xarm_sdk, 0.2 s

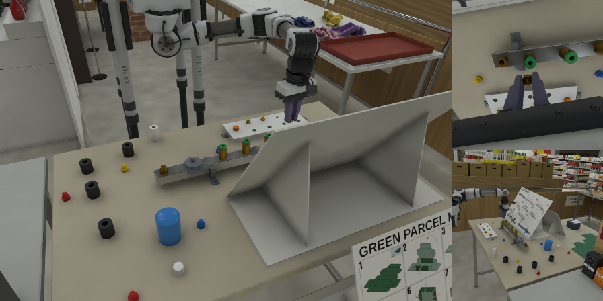R 710 256 979, -1 1 -100, 9 -100 -1, 15. Base. Camera 1413 -265 1482, -73 32 -60, 39 92 2
arm.set_servo_cartesian([710.1, 256.2, 978.8, -179.6, 0.5, 5.4])
arm.set_gripper_position(119)
base.move(0.0, 0.0, 0.0)

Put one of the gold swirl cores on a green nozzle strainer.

arm.set_servo_cartesian([725.8, 249.7, 973.0, -179.5, 0.2, 4.6])
arm.set_gripper_position(68)
